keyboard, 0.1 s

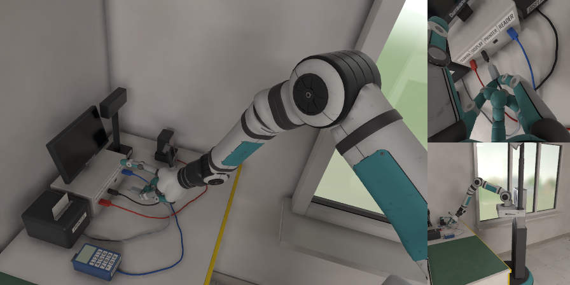R -107 696 640, -71 67 20, 64 74 -19, 85, tips 0 -114 131, 9 -2 147, -9 -13 114, 13 -18 89, -11 -2 148. Base. Camera 762, 8 60 79, 99 -13 0

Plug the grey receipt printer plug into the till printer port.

> a9 f4 w14 z2
